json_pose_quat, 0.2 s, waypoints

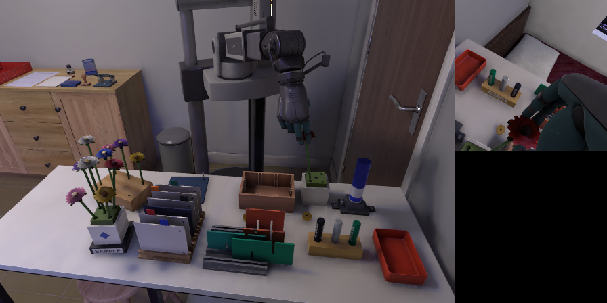R 732 27 258, -9 28 -95, 90 -38 -20, 33, tips 15 21 121, 24 70 123, 6 69 122, -8 28 64, -17 31 56. Base. Camera 1370 -302 653, -83 16 -53, 21 98 -4
{"arm": {"position": [0.732, 0.027, 0.258], "rotation": [0.146, -0.830, -0.537, -0.038], "gripper": 0.033, "thumb": [0.015, 0.021, 0.121], "index": [0.024, 0.070, 0.123], "middle": [0.006, 0.069, 0.122], "ring": [-0.008, 0.028, 0.064], "little": [-0.017, 0.031, 0.056]}, "base": [0.000, 0.000, 0.000]}

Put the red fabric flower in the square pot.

{"arm": {"position": [0.731, 0.028, 0.252], "gripper": 0.019, "thumb": [0.016, 0.036, 0.117], "index": [0.023, 0.061, 0.121], "middle": [0.006, 0.061, 0.120], "ring": [-0.008, 0.028, 0.063], "little": [-0.016, 0.031, 0.058]}}
